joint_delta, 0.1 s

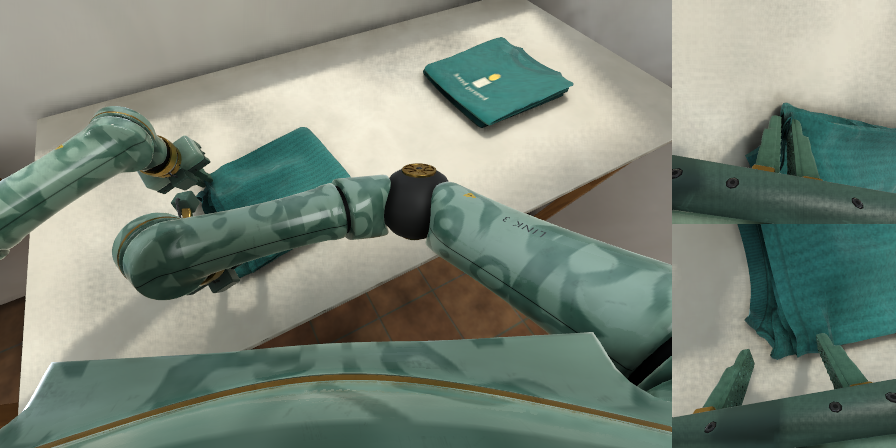R joints 68 -19 -93 90 89 -127 120, 317 172 849, 29 1 -96, 49 -86 13, 68. L joints 51 53 -55 106 77 -86 -79, 527 275 828, 36 -9 -93, 47 -84 26, 8. Torso joints 294. Base. Camera 147 -3 1310, 46 -2 -89, -5 -100 0

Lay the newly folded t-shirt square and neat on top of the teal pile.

R494506501503491509493506 L500500500499499501499499 B500500500
